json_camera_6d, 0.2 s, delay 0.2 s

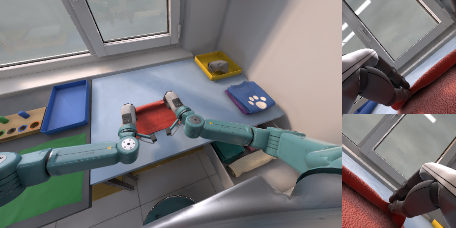R -24 -65 609, -33 -8 94, -28 -94 -18, 0, tips 15 38 126, 21 52 126, 4 51 126. L -176 -13 573, -16 -13 98, 22 96 16, 0, tips 15 -37 125, 22 -50 126, 5 -50 125. Base. Head -20 54. Camera 1205, 0 -58 -81
{"right": {"position": [-0.024, -0.065, 0.609], "rotation": [-0.901, 0.328, -0.283, -0.284, -0.941, -0.183], "gripper": 0.000, "thumb": [0.015, 0.038, 0.126], "index": [0.021, 0.052, 0.126], "middle": [0.004, 0.051, 0.126]}, "left": {"position": [-0.176, -0.013, 0.573], "rotation": [0.962, -0.241, 0.125, 0.220, 0.962, 0.163], "gripper": 0.000, "thumb": [0.015, -0.037, 0.125], "index": [0.022, -0.050, 0.126], "middle": [0.005, -0.050, 0.125]}, "base": [0.000, 0.000, 0.000], "head": [-0.351, 0.951]}

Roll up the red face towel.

{"right": {"position": [-0.022, -0.054, 0.612], "rotation": [-0.902, 0.329, -0.280, -0.281, -0.939, -0.197], "gripper": 0.000, "thumb": [0.017, 0.058, 0.118], "index": [0.020, 0.038, 0.121], "middle": [0.004, 0.046, 0.123]}, "left": {"position": [-0.174, -0.002, 0.576], "rotation": [0.963, -0.238, 0.128, 0.212, 0.959, 0.186], "gripper": 0.000, "thumb": [0.016, -0.054, 0.118], "index": [0.020, -0.038, 0.121], "middle": [0.005, -0.045, 0.123]}, "base": [0.000, 0.000, 0.000], "head": [-0.350, 0.951]}
